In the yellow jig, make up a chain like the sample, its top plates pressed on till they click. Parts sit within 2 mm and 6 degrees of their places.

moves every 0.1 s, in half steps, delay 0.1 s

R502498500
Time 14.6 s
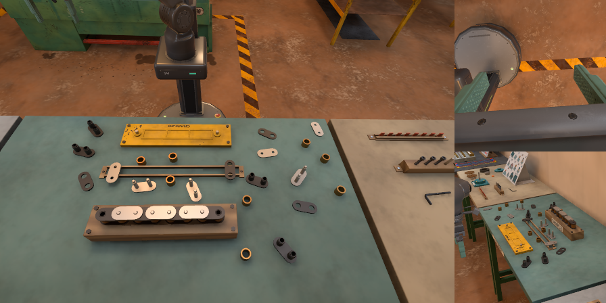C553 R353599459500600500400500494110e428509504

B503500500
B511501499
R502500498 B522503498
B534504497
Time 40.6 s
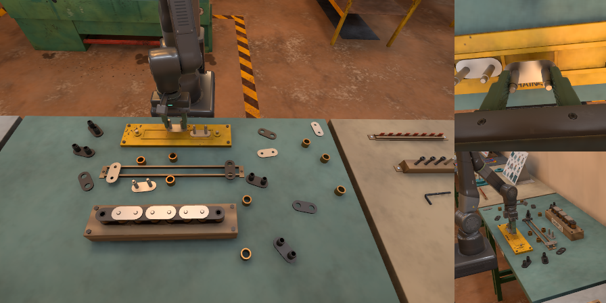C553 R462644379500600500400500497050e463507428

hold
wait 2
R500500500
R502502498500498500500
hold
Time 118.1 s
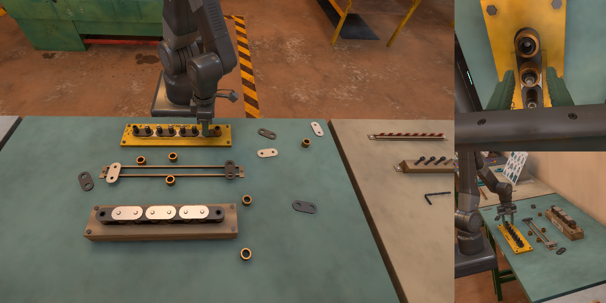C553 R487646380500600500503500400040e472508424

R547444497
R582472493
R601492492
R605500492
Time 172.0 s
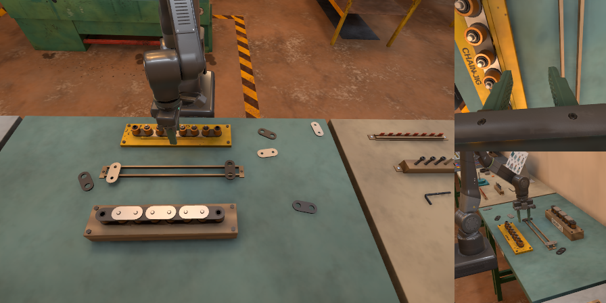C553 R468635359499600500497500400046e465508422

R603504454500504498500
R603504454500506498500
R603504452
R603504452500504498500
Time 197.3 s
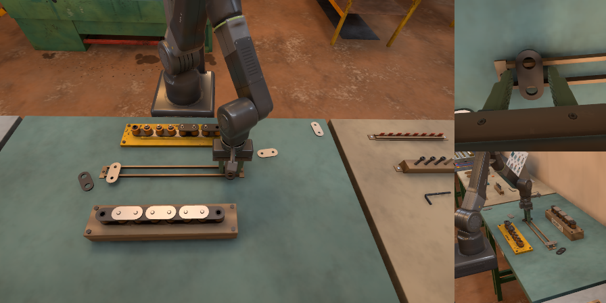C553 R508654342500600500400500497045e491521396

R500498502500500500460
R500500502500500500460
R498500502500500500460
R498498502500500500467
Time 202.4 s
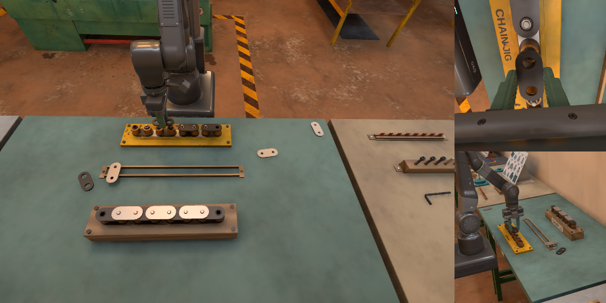C553 R452639379500600500503500400033e461506433

hold
hold
R502506500
R502516500500498500500
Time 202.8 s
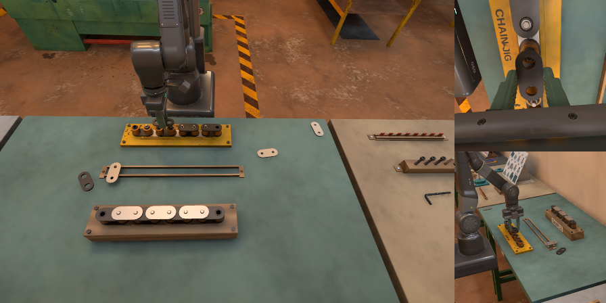C553 R452640379500600500503500400033e461507432

R502520500
R500518500
R500516498
R500514500
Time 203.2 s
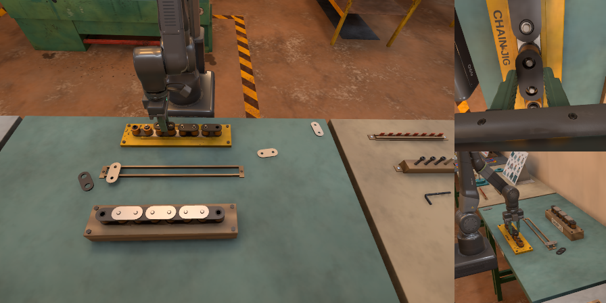C553 R452644379500600500504500400033e462507428

R500508500
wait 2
R500506500500500500500
R500508500
R500512500
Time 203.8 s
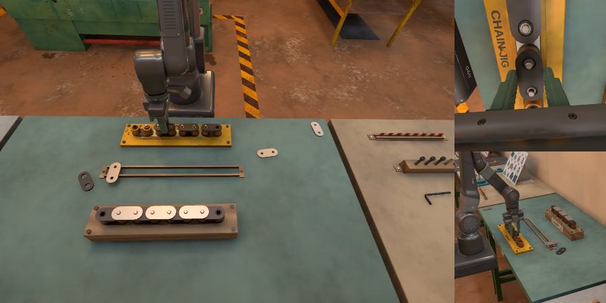C553 R452645378500600500504500400033e462507425

R500514500
R500516500
R500518500
hold
hold
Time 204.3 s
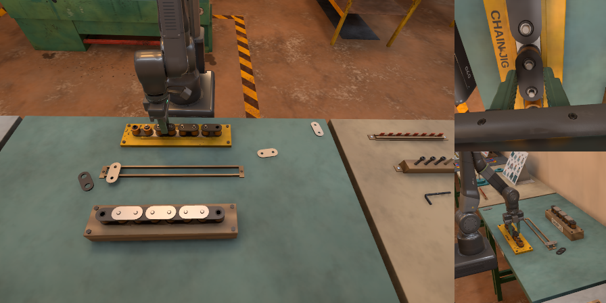C553 R452646379500600500504500400033e462507424

R500514500
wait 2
R500508500
R500500500
R500496500
R500492500
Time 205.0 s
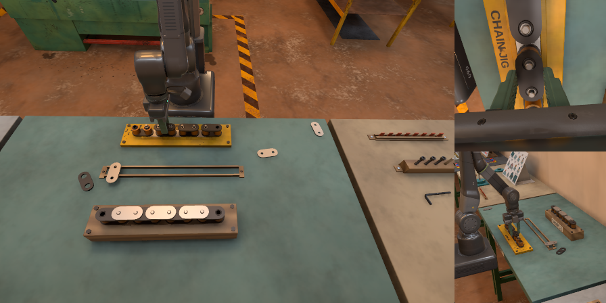C553 R452646378500600500504500400033e462508424

R500490500
hold
hold
hold
R500504500
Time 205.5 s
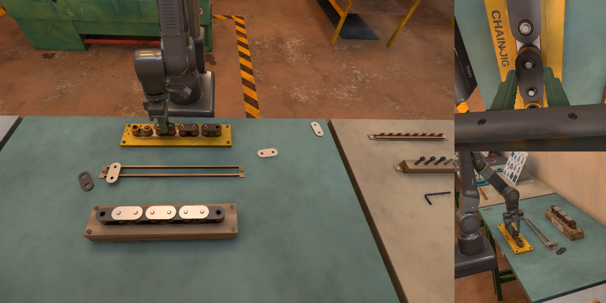C553 R452645378500600500504500400033e462507426

R500508500500500500512
hold
hold
hold
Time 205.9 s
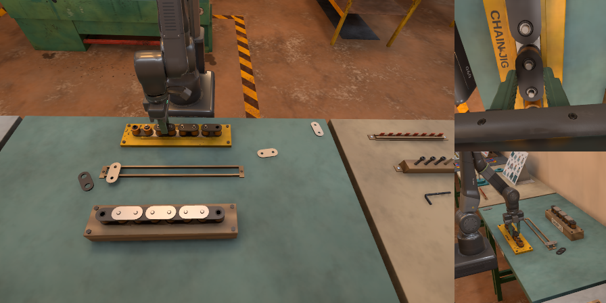C553 R452646378500600500504500400033e462507424

hold
hold
R500498502
R500482502
R498464498500502500500
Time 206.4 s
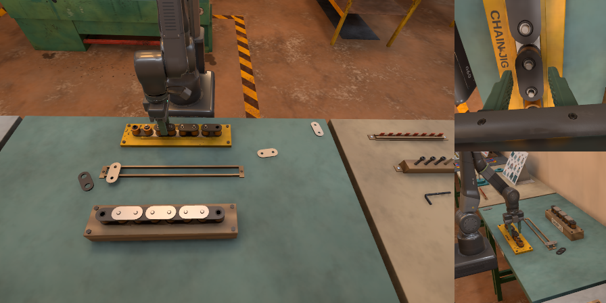C553 R452646378500600500504500400045e462507424

R482448485500510500500
R463446468500520500500
R443466450500530500500
R431492438500536500500
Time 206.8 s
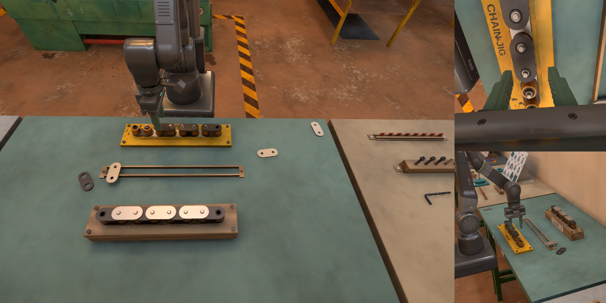C553 R448636375500600500496500400045e460506433

R426504433500538500500
R424504433500540500500
R423504435500540502500
R425506435500538502500
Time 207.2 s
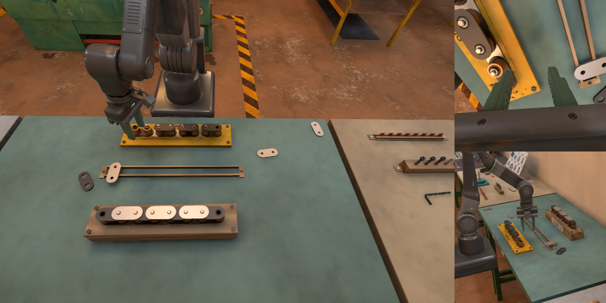C553 R433635361501600500468500405045e457508419

R425504435500538502500
R426504433500540502500
R427504436500540500500
R427504436500538500500
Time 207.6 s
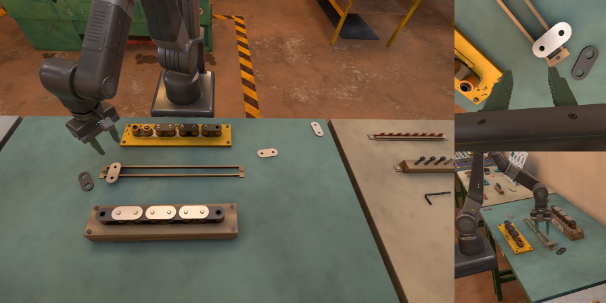C553 R416636347500600500442500419045e449513405

R429508438500536502500
R434516443500530502500
R457526463498522502500
R482532485498514500500
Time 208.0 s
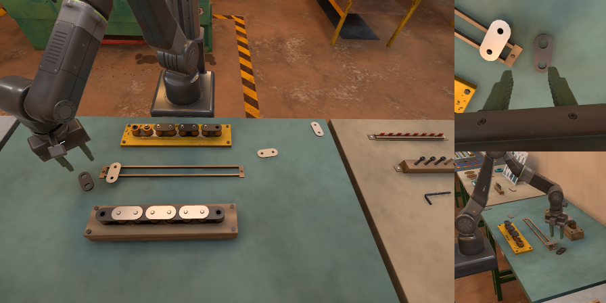C553 R401638333500600500423500437045e441520391

R496520497
R500506500500502502500
hold
hold
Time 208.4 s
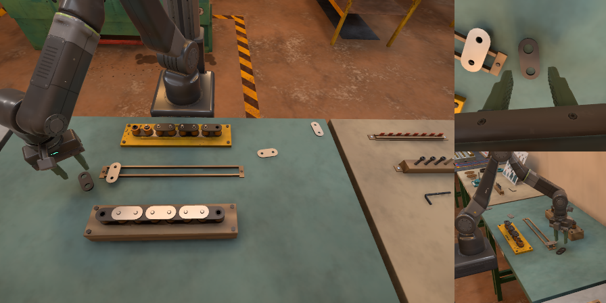C553 R398643331500600500418500442045e438523387

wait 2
R501498504
R503496505
hold
R502498502
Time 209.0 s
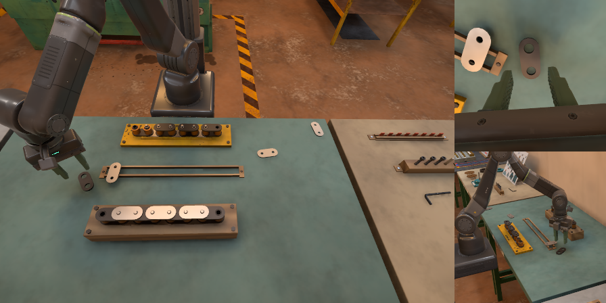C553 R398643331500600500418500442045e438522388

hold
hold
R502512502
R500528502
R500546502
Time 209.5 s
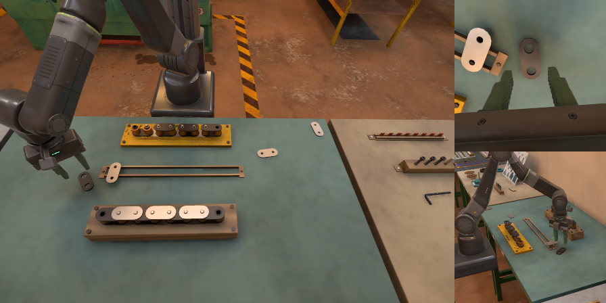C553 R398644331500600500418500442045e438523387

R502554502
R502546502
R502528502
R502516502
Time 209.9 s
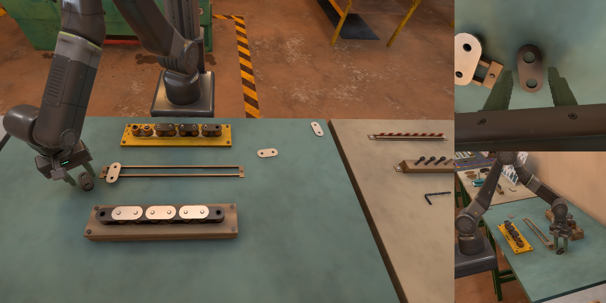C553 R398654331500600500418500442045e436527381

R502510502
hold
hold
R502498500500500500460
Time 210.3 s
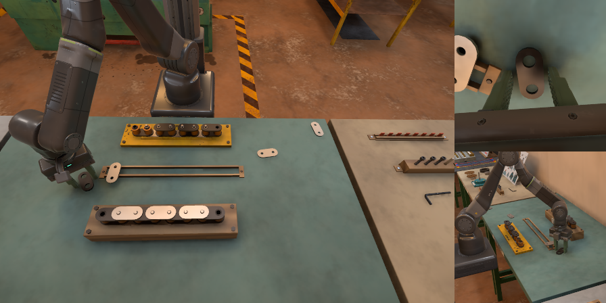C553 R398657331500600500418500442045e435528380

R502498500500500500460
R500500502500500500460
hold
R502498502
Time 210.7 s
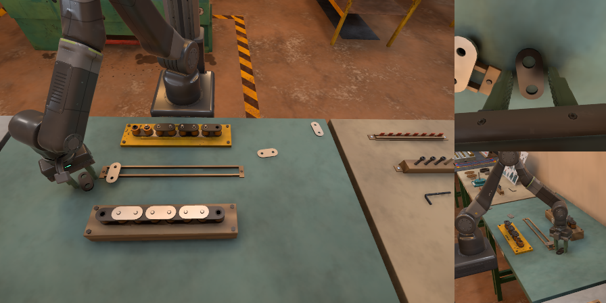C553 R398657331500600500419500442045e435529379

hold
R502498502500500500490
R502498502500500500490
R502498502498500500490
hold
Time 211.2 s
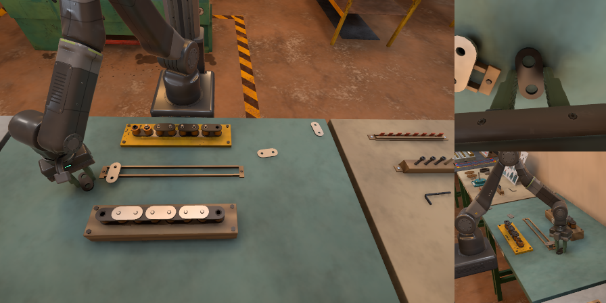C553 R398657331500600500418500442033e435529379

hold
hold
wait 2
R500480502
R503462505500498500500
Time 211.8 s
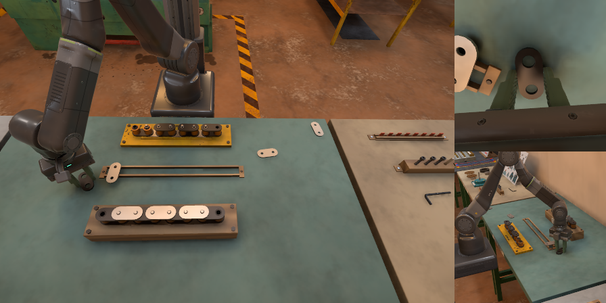C553 R398657331500600500418500442033e435528380

R515446521500488500500
R529442537500478500500
R538452553500470500500
R543468560502464500500
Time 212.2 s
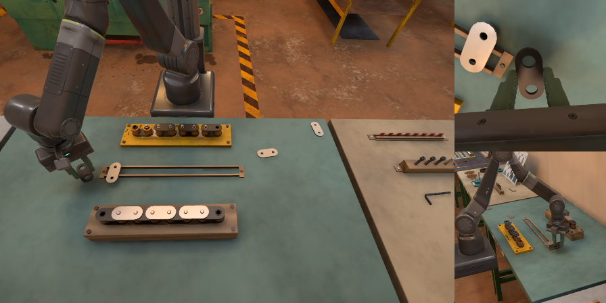C553 R401647335500600499424500435033e439522388

R547476562502462500500
R546476564500464500500
R546476564500464500500
R546478564500462500500
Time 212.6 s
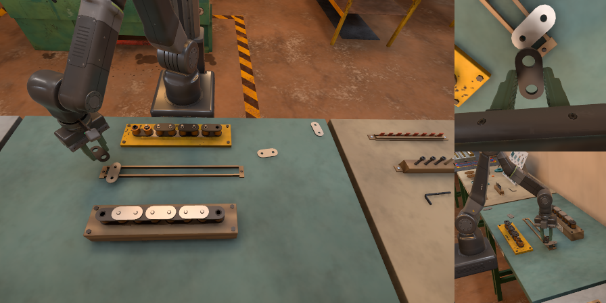C553 R410641348500600500444500417033e446515401

R545480562500462500500
R544484564500462498500
R546490564502462498500
R546494564502464500500
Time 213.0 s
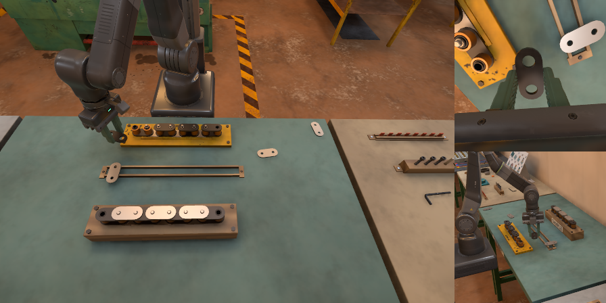C553 R420637362500600499470499405033e452510415

R543496560500466500500
R540500555500468500500
R530510541500476500500
R518520525500484500500
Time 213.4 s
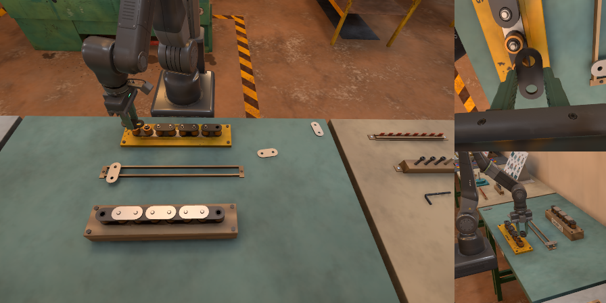C553 R430637375500600500496500400033e457507428

R508516511
hold
hold
hold
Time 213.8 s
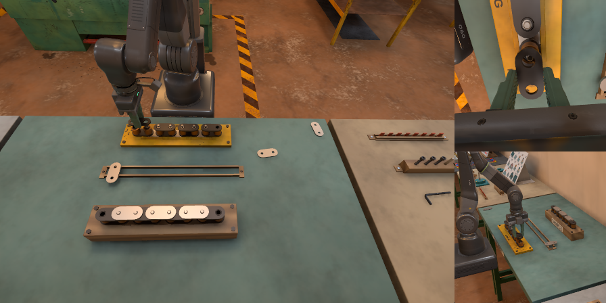C553 R432640378500600500503500400033e457507428

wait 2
R498500498
hold
R500500498
hold
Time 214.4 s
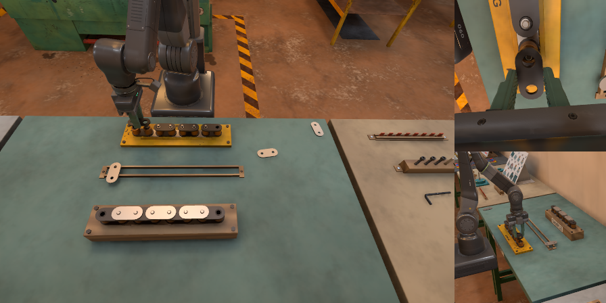C553 R432640378500600500503500400033e457507427

hold
R500508502500498500500
R500516502500496500500
R500520500
R500518500
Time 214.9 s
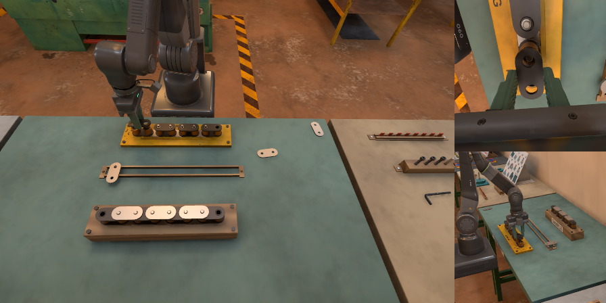C553 R432642378500600500504500400033e457507425

R500516500
R500514500
hold
hold
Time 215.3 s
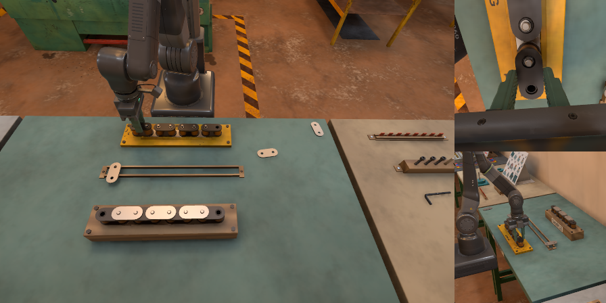C553 R432645378500600500505500400033e456508420

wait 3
R500506500
R500510500
R500512500
R500516500
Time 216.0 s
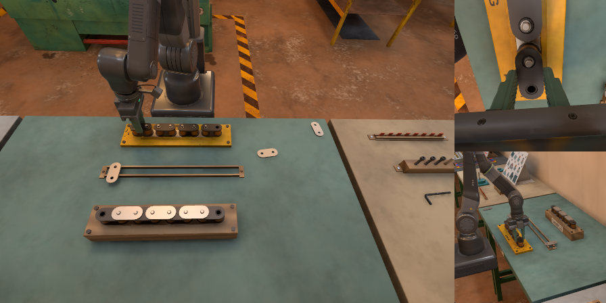C553 R432645378500600500505500400033e456508420

hold
R500516500
R500516500
hold
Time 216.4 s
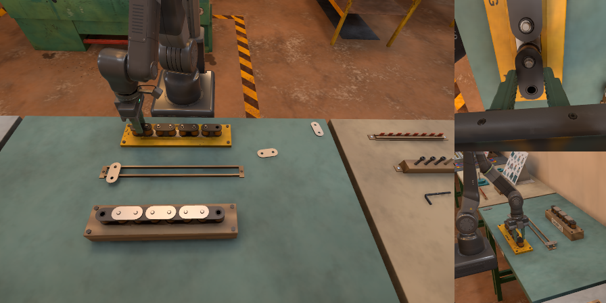C553 R432646378500600500505500400033e456508419

hold
R500508500
R500500500
R500496500
R500492500
R500490500
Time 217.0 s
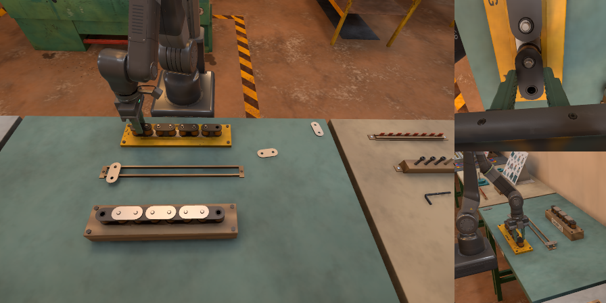C553 R432646378500600500505500400033e456508420

hold
hold
hold
R500504500
R500508500500500500512
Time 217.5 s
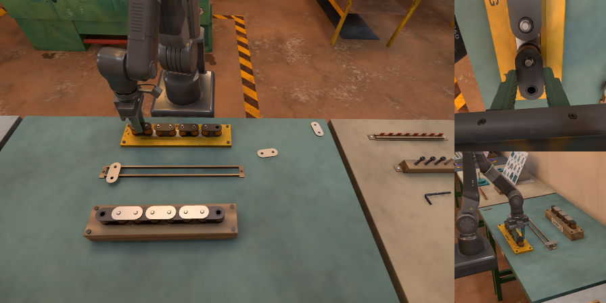C553 R432645378500600500505500400033e456508421

hold
hold
R502500502
R502498502
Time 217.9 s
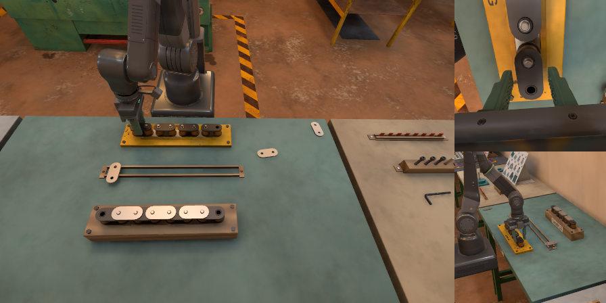C553 R432646378500600500505500400045e456508419

R500482502
R504464501
R524448504500506500500
R548444506500512500500
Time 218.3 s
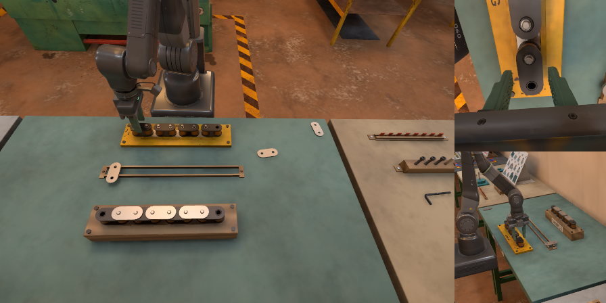C553 R432642378500600500505500400045e457507425

R578464508500520500500
R600490510500526498500
R610502510500528498500
R610504510500530498500
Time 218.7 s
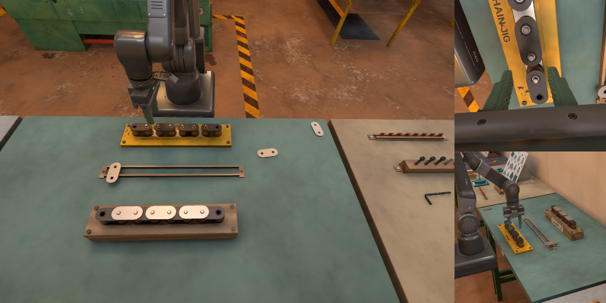C553 R447634379499600500491500400045e460506439

R610502509500530498500
R612502512500530498500
R612504512500528498500
R612504510500528498500
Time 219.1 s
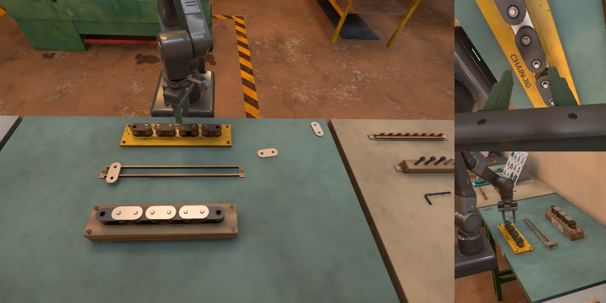C553 R471635381499600500469499405045e459506441

R612502510501530496500
R612502510501530496500
R610504509500530498500
R610504509500530498500
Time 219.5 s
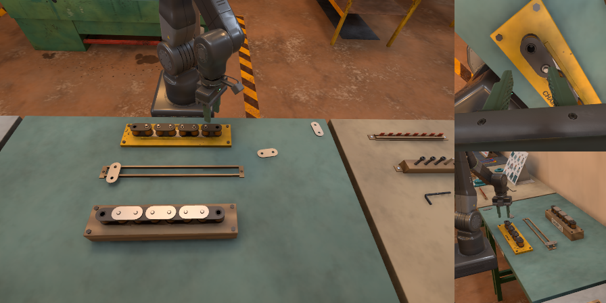C553 R495635384499600499449499414045e464506436

R612504510500528498500
R612502512500528498500
R610502511502530498500
R610502509502530498500
